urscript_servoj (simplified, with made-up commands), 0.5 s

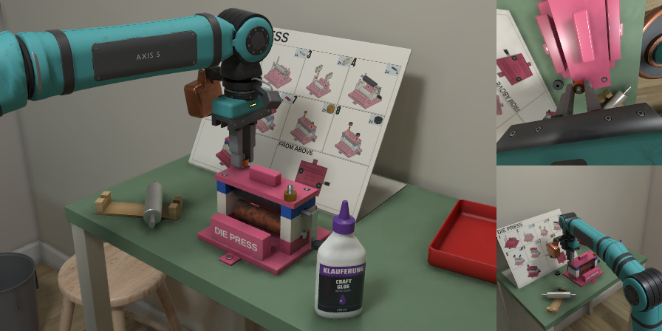R joints 28 7 84 0 89 -103, 651 -311 134, 0 1 -100, -97 26 0, 20. Camera -274 -767 578, 82 40 -41, 43 -90 -1
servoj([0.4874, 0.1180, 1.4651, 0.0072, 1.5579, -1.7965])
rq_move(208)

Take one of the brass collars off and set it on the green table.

servoj([0.5135, 0.0648, 1.4285, 0.0024, 1.6420, -1.8221])
rq_move(231)
